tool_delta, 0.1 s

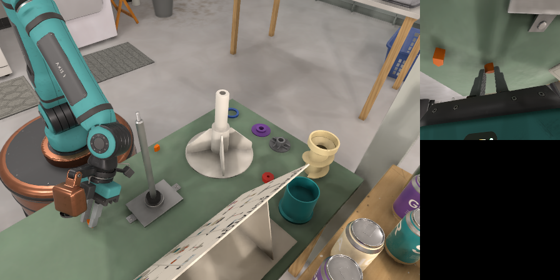R -304 700 419, -30 82 -49, 86 0 -52, 20. Base. Camera 724, 1 69 72, 100 -2 0

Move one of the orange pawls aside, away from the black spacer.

R501501500500500500515
